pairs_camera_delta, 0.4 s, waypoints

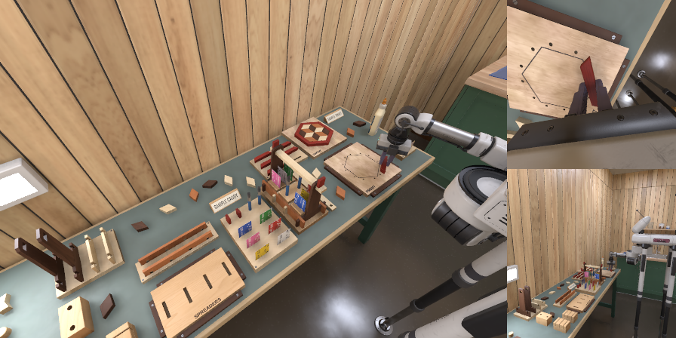R 553 -29 1022, 4 69 72, 90 28 -32, 17. Base. Camera 809, -4 -69 -72

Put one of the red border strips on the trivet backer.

position x=+1 y=+3 z=+5 rotation rx=+0.1 ry=+0.2 rz=+0.0 grip=-7 | base forward=+0 left=+0 turn_left=+0.0
